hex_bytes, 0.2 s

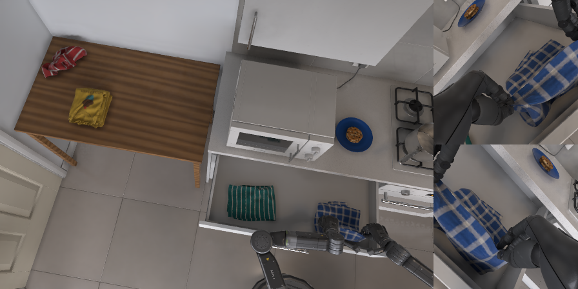R 798 1543 103, -1 100 -4, -7 4 100, 0, tips 15 42 125, 23 56 126, 3 55 127, -13 47 121, -27 49 110. L 609 1540 133, -1 100 -5, -38 -5 -93, 0, tips 16 -43 124, 22 -54 127, 5 -51 125, -12 -47 121, -28 -49 110. Base. Camera 2441, 5 94 34, 100 -5 0

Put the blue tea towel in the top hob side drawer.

7E986584592883E7E8FFF8008008008008008008008008008008008008008008007ED7AC8436F98447EDFFF800800800800800800800800800800800800800800800800800800
